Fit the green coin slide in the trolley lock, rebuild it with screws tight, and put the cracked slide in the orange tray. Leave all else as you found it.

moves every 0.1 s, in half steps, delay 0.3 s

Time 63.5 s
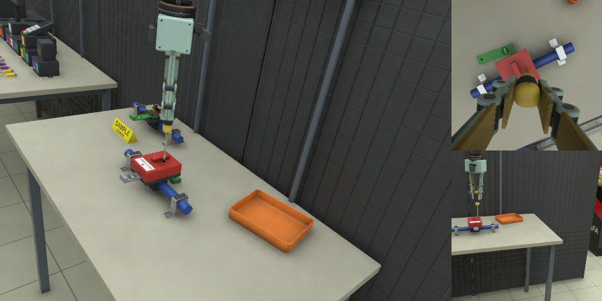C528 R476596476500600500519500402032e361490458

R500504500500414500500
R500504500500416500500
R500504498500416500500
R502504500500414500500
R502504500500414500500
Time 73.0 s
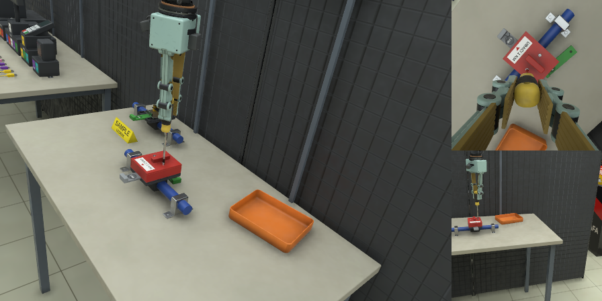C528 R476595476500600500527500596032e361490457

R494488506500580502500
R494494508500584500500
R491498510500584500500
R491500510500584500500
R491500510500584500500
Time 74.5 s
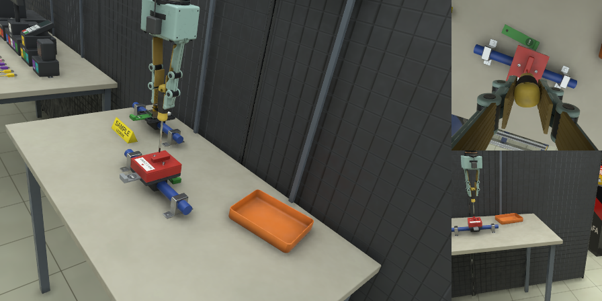C528 R471590482500600500575500434032e357484460

R491498512502582500500
R491498510500582502500
R493500510500582502500
R496504508500582500500
R496506504500584500500
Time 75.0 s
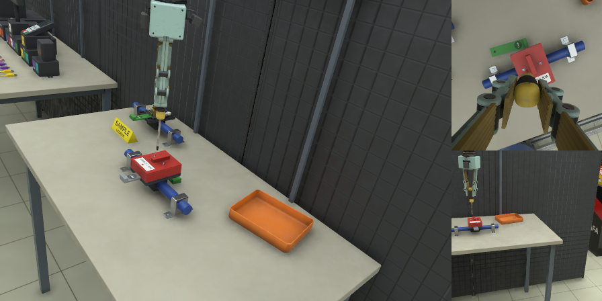C528 R469590484500600500511500401032e355483461

R498508502500584500500
R500512502500574500500
R502516502500552500500
R502516500500532498500
R500512500
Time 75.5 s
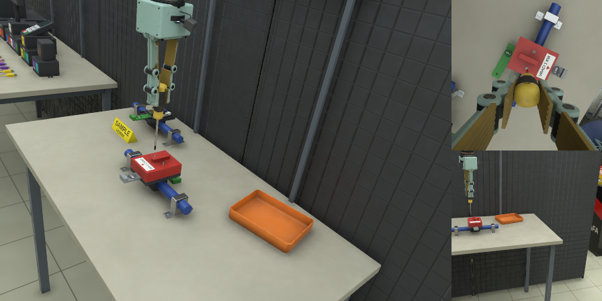C528 R468591486500600500439500420032e355482462

R498506500
R500502500500500500500
hold
hold
hold
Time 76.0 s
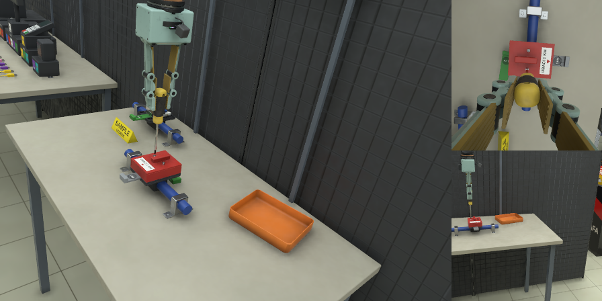C528 R468594486500600500420500440032e355483462

R498502500
R498504500
R498506500
R500508500
R500508500
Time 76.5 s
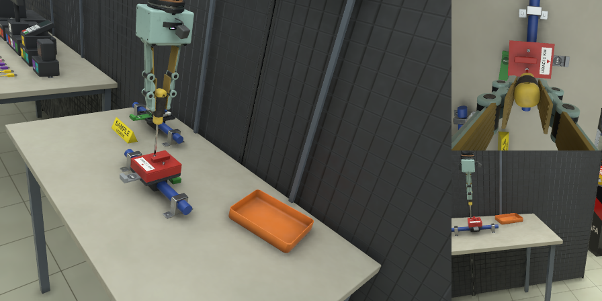C528 R468595486500600500420500440032e355483462

R500508500
hold
hold
R500506500500468502500
R500506500500436502500
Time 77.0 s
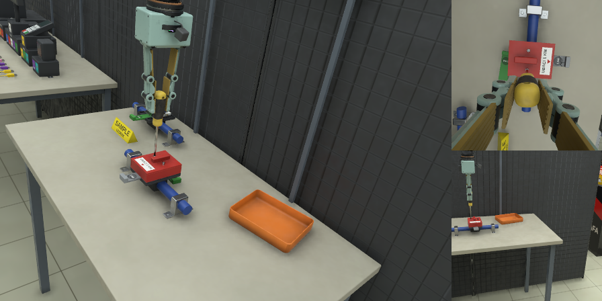C528 R468596486500600500420500440032e355483462

R500506500500418500500
R498506500500416500500
R498506498500414500500
R500506500500414502500
R500506500500414500500
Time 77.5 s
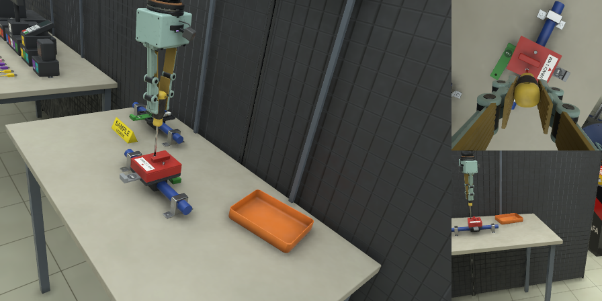C528 R468596486500600500454500411032e356483462

R500506500500414500500
R500506498500414500500
R500506498500416500500
R500506500500416500500
R500506500500414500500
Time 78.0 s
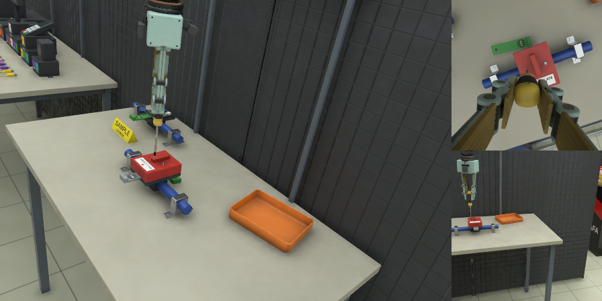C528 R468596486500600500529500404032e356483462

R502506500500414500500
R500506500500414500500
R500506500500416500500
R502506500500416500500
R502506498500414500500
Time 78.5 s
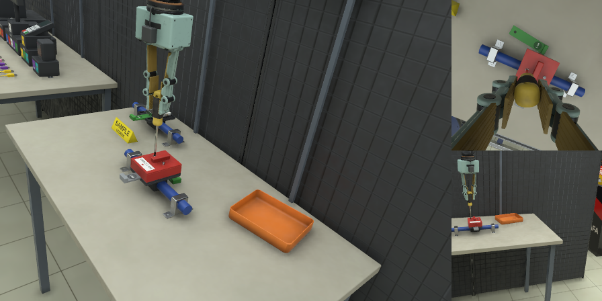C528 R468596486500600500587500451032e356483462

R500506500500414500500
R500506500500414500500
R500506500500416500500
R502506500500416500500
R502506500500414500500
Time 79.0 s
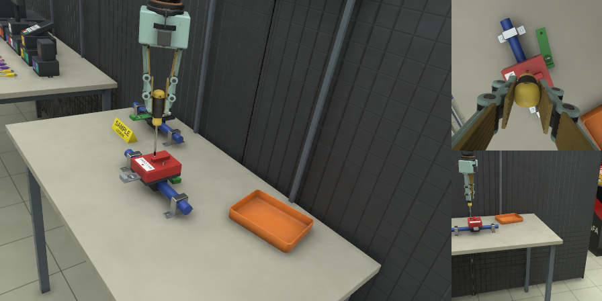C528 R468596485500600500597500526032e356483462

R502506500500414500500
R502506500500414500500
R500506500500416500500
R500506502500416500500
R500506502500436500500
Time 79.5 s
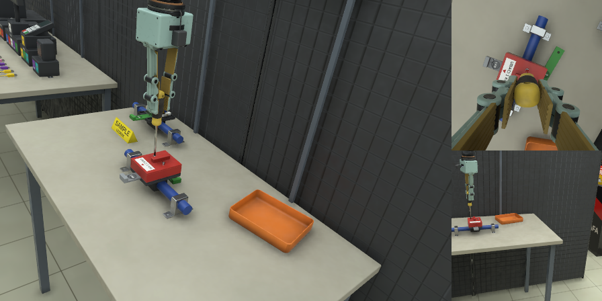C528 R468596486500600500552500586032e356484462

R500506500500468500500
hold
R500506500500498500500
hold
R500502500
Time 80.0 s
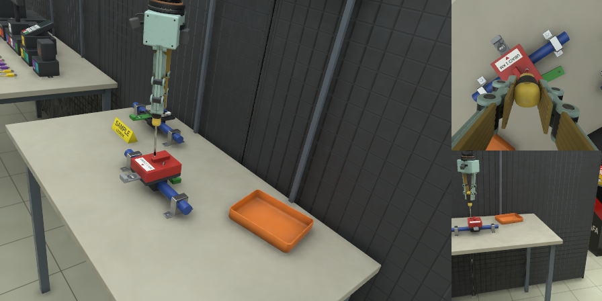C528 R468596486500600500503500600032e356484462

R500494500
R500490500500518500500
R500490500500550500500
R498498500500574500500
R498502500500582500500
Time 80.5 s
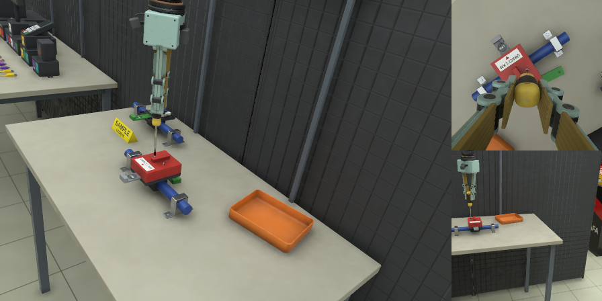C528 R468596486500600500503500600032e356484462

R500500498500584500500
R500498498500584500500
R500500500500584500500
R498500500500582500500
R498500500500582500500
